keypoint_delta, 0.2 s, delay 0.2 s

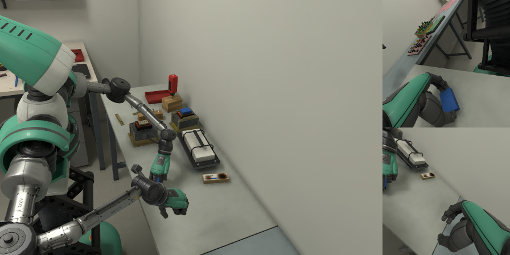R 3 814 617, 0 100 0, 84 0 54, 30, tips 15 25 124, 24 69 126, 6 70 125, -10 40 66, -22 39 59. L -76 987 914, 0 100 0, 27 0 96, 49, tips 15 -15 124, 24 -79 125, 6 -80 125, -9 -40 60, -21 -40 54. Base. Camera 1005, 5 59 80, 100 -8 0

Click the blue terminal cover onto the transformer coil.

R500500500496500498504500502t500500500m500499500r500500500l500500500 L498474507493500487507500514t503470492i499516497m500515496r499499498l500499498 B500500500
